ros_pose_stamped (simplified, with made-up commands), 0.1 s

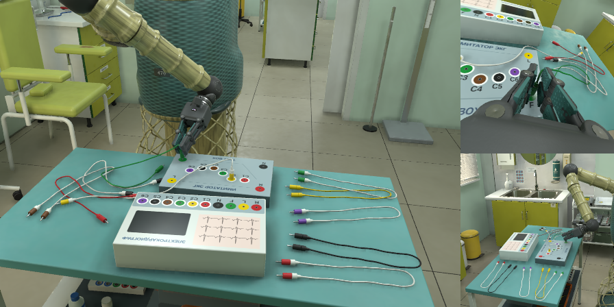R 488 178 94, 85 -13 -51, -15 -99 0, 12. Camera 1505 591 664, -85 -22 -48, -26 97 2
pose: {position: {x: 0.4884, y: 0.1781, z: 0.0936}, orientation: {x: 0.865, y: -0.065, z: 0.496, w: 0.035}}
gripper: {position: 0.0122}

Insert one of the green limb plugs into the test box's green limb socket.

pose: {position: {x: 0.4844, y: 0.1786, z: 0.0914}, orientation: {x: 0.871, y: -0.065, z: 0.485, w: 0.035}}
gripper: {position: 0.0000}
